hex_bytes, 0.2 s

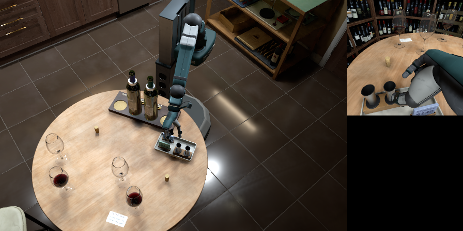R 66 1339 815, 38 79 -49, -79 0 -61, 24, tips 15 19 124, 16 74 125, 6 43 74. Base. Camera 1451, 4 81 58, 100 -4 0

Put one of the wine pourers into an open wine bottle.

803802817800800800C597FF81E8007F47D9800800800800800800800
